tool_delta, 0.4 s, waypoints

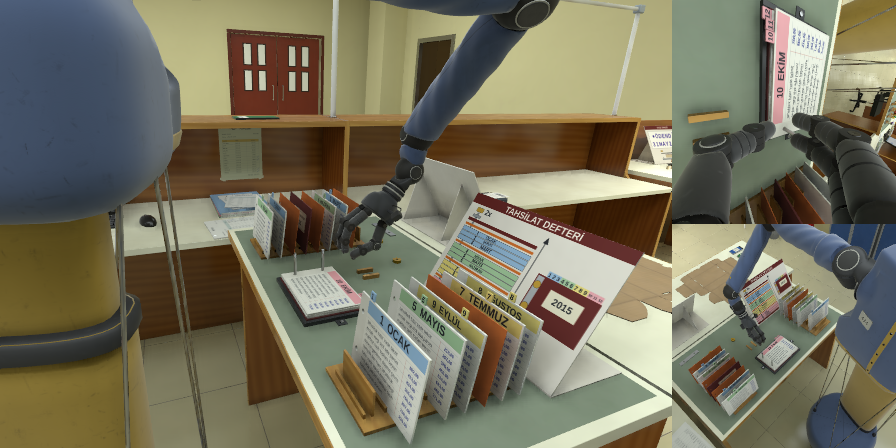R 51 432 1048, -58 78 -23, -72 -63 -31, 20, tips 0 -23 177, 15 20 178, -15 20 178. Base. Camera 1333, 1 33 94, 100 -3 0

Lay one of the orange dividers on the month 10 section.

R384572408522500500499t500501500i500500500m500501500 B500500500
